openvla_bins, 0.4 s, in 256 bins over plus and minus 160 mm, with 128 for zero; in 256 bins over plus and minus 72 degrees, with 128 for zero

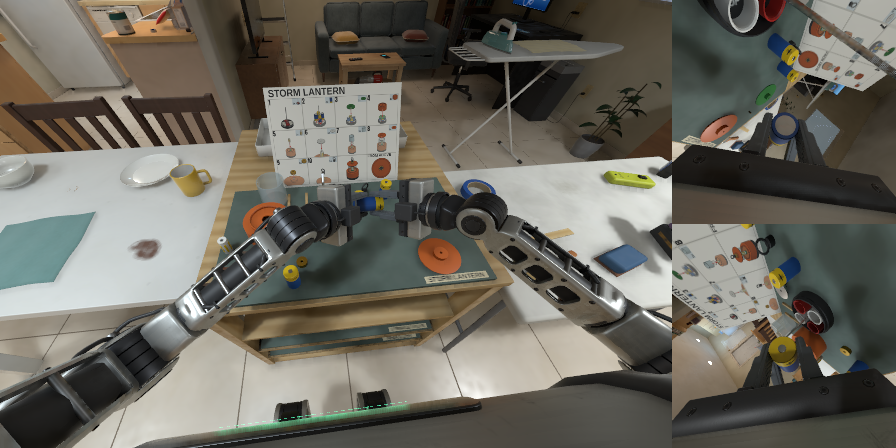R 91 -47 510, -68 -16 72, 7 96 28, 32. L 57 -44 507, 60 -26 76, -6 -96 -28, 32. Base. Head -6 51. Camera 1326, 0 -63 -78

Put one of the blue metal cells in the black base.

128 128 128 128 128 128 114 128 128 128 128 128 128 51 128 128 128 128 128
